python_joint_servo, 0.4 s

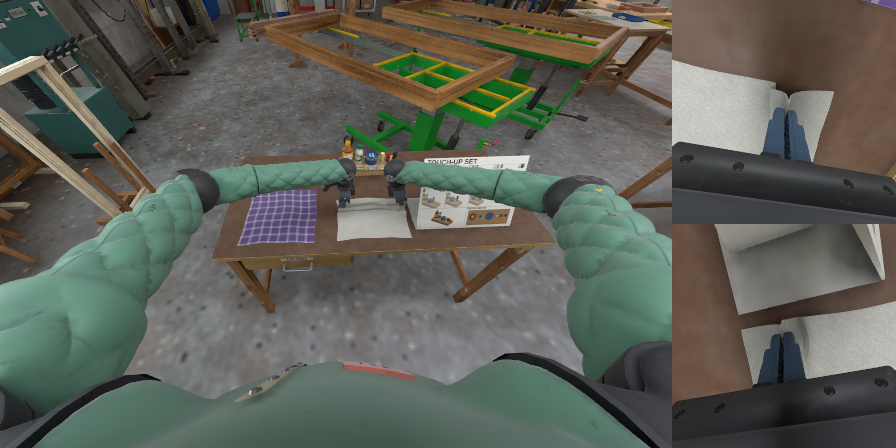R joints 67 42 -93 85 -124 83 -39, 840 -339 888, 7 -34 -94, -100 0 -8, 3. L joints 69 14 -95 74 68 -73 153, 843 -74 885, 8 0 -100, 100 -3 8, 3. Torso joints 888. Base. Head -3 52. Camera 146 -8 1639, 61 -3 -79, -5 -100 0
right.servo_j([1.168, 0.735, -1.619, 1.486, -2.161, 1.441, -0.678])
right.gripper.move(0.003)
left.servo_j([1.200, 0.251, -1.654, 1.300, 1.180, -1.273, 2.668])
left.gripper.move(0.003)
torso.move(0.888)
base.move(0.000, 0.000, 0.000)
head.move(-0.049, 0.899)

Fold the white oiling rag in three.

right.servo_j([1.151, 0.867, -1.645, 1.765, -2.351, 1.408, -0.519])
right.gripper.move(0.004)
left.servo_j([1.211, 0.343, -1.708, 1.595, 0.945, -1.266, 2.935])
left.gripper.move(0.005)
base.move(0.000, 0.000, 0.001)
